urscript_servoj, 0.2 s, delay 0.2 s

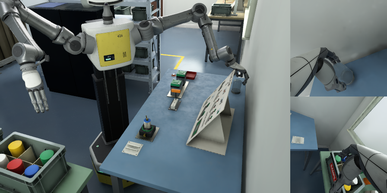R joints 12 136 -31 135 81 -20 52, 478 -474 289, 0 0 -100, 100 0 0, 104, tips 9 -10 133, 25 112 135, 7 113 135, -11 113 131. L joints 73 101 -117 102 42 -41 110, 502 715 76, 0 0 -100, -54 -84 0, 68, tips 12 -9 134, 25 -94 135, 6 -93 136, -11 -44 72. Torso joints 754. Base. Camera 1468 -424 841, -77 36 -53, 44 90 -4
servoj([0.2058, 2.3732, -0.5431, 2.3501, 1.4198, -0.3412, 0.9092]) # right
rq_move(0) # right
set_thumb([0.009, -0.010, 0.133]) # right
set_index([0.025, 0.112, 0.135]) # right
set_middle([0.007, 0.113, 0.135]) # right
set_ring([-0.011, 0.113, 0.131]) # right
servoj([1.2674, 1.7583, -2.0428, 1.7879, 0.7355, -0.7129, 1.9166]) # left
rq_move(87) # left
set_thumb([0.012, -0.009, 0.134]) # left
set_index([0.025, -0.094, 0.135]) # left
set_middle([0.006, -0.093, 0.136]) # left
set_ring([-0.011, -0.044, 0.072]) # left
set_torso([0.754])
set_base([0.000, 0.000, 0.0000])

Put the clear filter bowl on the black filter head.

rq_move(160) # left
set_thumb([0.014, -0.022, 0.134]) # left
set_index([0.025, -0.082, 0.135]) # left
set_middle([0.006, -0.082, 0.136]) # left
set_base([0.000, 0.000, 0.0003])
